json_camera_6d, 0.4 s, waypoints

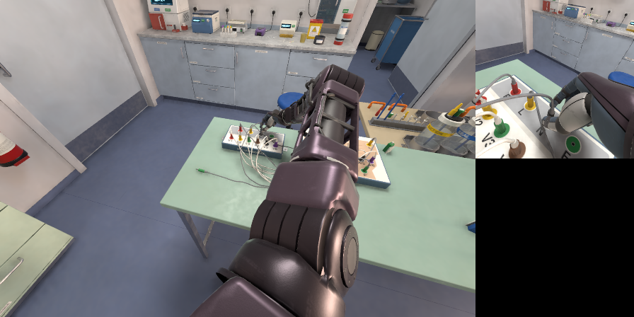R 110 -137 790, -54 58 61, -9 -76 64, 8, tips 13 25 105, 13 54 105, 6 36 60, -8 34 53, -18 33 47. Base. Head -56 48. Camera 1414, 0 -67 -74
{"arm": {"position": [0.110, -0.137, 0.790], "rotation": [-0.839, -0.287, -0.462, -0.093, -0.761, 0.642], "gripper": 0.008, "thumb": [0.013, 0.025, 0.105], "index": [0.013, 0.054, 0.105], "middle": [0.006, 0.036, 0.060], "ring": [-0.008, 0.034, 0.053], "little": [-0.018, 0.033, 0.047]}, "base": [0.000, 0.000, 0.000], "head": [-0.986, 0.830]}

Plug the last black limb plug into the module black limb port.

{"arm": {"position": [0.111, -0.149, 0.775], "rotation": [-0.957, -0.112, -0.267, -0.099, -0.741, 0.664], "gripper": 0.000, "thumb": [0.013, 0.031, 0.105], "index": [0.014, 0.048, 0.106], "middle": [0.006, 0.037, 0.063], "ring": [-0.008, 0.034, 0.056], "little": [-0.017, 0.033, 0.050]}, "base": [0.000, 0.000, 0.000], "head": [-0.985, 0.831]}
